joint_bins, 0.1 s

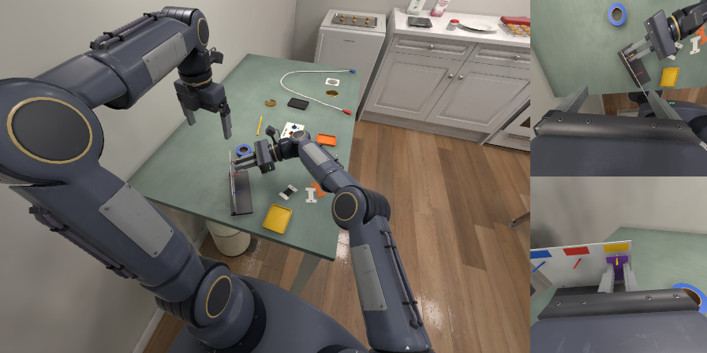R joints -33 92 14 26 44 79 79, 431 360 71, -58 76 -29, 80 60 0, 16. L joints 7 2 -6 83 -19 90 -14, 377 394 254, 0 0 -100, 0 -100 0, 110. Torso joints 491. Camera 40 39 620, 55 30 -78, 48 -88 0

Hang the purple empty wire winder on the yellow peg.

128 128 128 128 128 128 128 84 128 128 128 128 128 128 128 255 128
